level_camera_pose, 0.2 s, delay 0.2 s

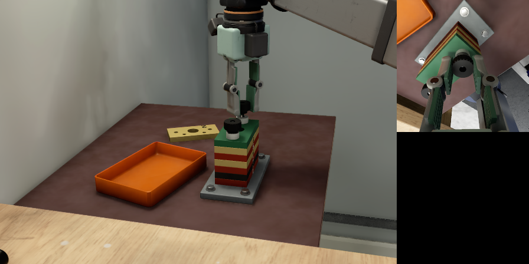R 69 275 829, 0 100 0, 88 0 48, 25. Base. Camera 399, -1 36 93, 100 3 0
R517569457500600500588500548025 B500500500

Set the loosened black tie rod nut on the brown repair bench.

R518560458500600500590500543019
